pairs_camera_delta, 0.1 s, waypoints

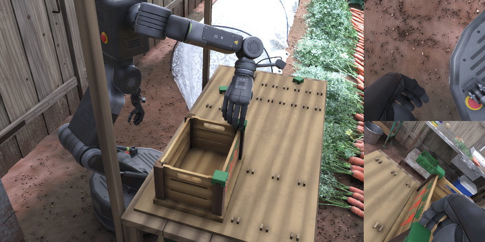R 183 -1 1104, -2 85 52, -32 49 -81, 31, tips 16 24 124, 21 70 126, 4 71 125, -12 64 121, -28 67 109. L -303 6 2194, -52 84 13, -64 -28 -72, 42, tips 15 -18 125, 21 -75 125, 4 -75 125, -12 -76 122, -27 -78 109. Base. Camera 1672, -1 -82 -57

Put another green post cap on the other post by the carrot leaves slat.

R: position x=+1 y=+2 z=+2 rotation rx=+1.6 ry=+1.3 rz=-1.9 grip=-14 thumb thumb_x=+2 thumb_y=+18 thumb_z=-4 index index_x=+0 index_y=-13 index_z=-3 middle middle_x=+0 middle_y=-6 middle_z=-2 ring ring_x=+0 ring_y=+1 ring_z=+0 little little_x=+0 little_y=+0 little_z=+0 | L: position x=+0 y=+0 z=+0 rotation rx=-0.3 ry=+0.5 rz=+0.4 grip=-1 thumb thumb_x=+0 thumb_y=+0 thumb_z=-1 index index_x=+0 index_y=+0 index_z=+0 middle middle_x=+0 middle_y=+0 middle_z=+0 ring ring_x=+0 ring_y=+0 ring_z=+0 little little_x=+0 little_y=+0 little_z=+0 | base forward=+0 left=+0 turn_left=+0.0
